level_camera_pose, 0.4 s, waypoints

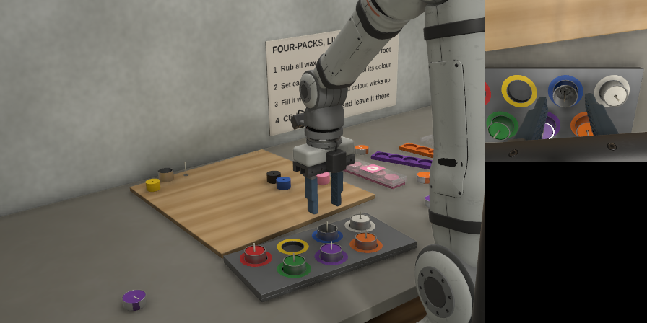R 130 446 958, 0 100 0, 85 0 53, 47. Base. Camera 529, -2 35 94, 100 6 0
R533612490500600500585500553047 B500500500

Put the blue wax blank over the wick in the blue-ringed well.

R523611528500600500585500553047
